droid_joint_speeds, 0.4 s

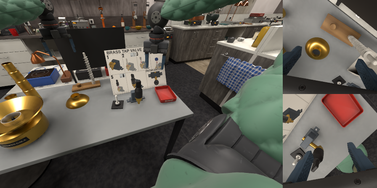R joints 10 129 -3 132 125 -72 89, 480 -446 245, -1 -1 -100, -85 -53 1, 70. L joints 107 8 -91 63 104 -98 56, 901 -112 282, 0 0 -100, 0 -100 0, 110. Torso joints 465. Camera 126 -60 476, 60 -50 -63, -64 -77 0

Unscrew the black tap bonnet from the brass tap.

[-0.43, 0.13, 0.44, 0.13, 0.02, 0.26, 1.19, 0.36, 0.00, 0.00, 0.00, 0.00, 0.00, 0.00, 0.00, 0.00, 0.003]
